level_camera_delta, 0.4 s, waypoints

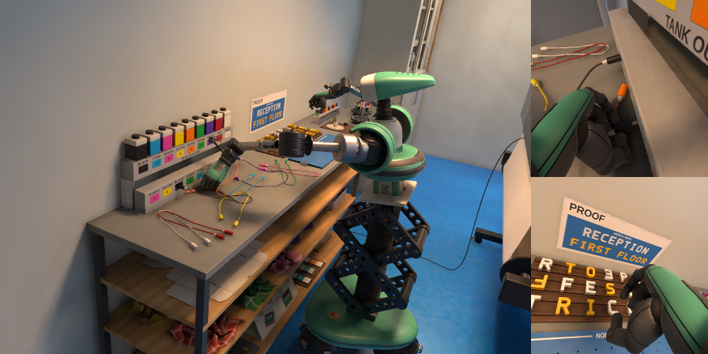R 307 529 2198, -26 96 1, -59 -17 79, 12, tips 17 28 107, 17 66 108, 6 43 75, -10 41 66, -22 39 60. L -191 756 1614, -38 92 13, 33 0 94, 6, tips 18 -32 105, 18 -62 107, 7 -44 74, -10 -40 66, -21 -39 59. Base. Camera 756, 4 39 92, 100 -9 0

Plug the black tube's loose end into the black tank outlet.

R500500500t500500500i499500500m500500500r500500500l501500500 L500504500500500500496t500499500i500502500m500500500r500500500l500500501 B500500500
